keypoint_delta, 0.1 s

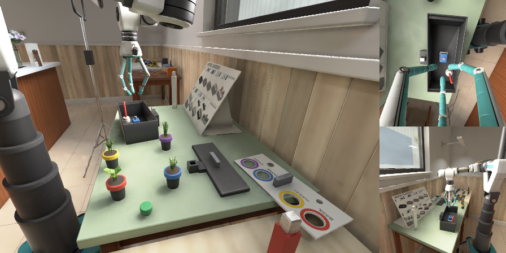R -239 199 796, -3 100 -1, -100 -3 4, 34, tips 0 -23 200, 20 12 199, -20 12 200. Base. Camera 362, 0 41 91, 100 -1 0

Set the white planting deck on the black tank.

R569502447505499492497500507t500500500i500500500m500500500 B500500500
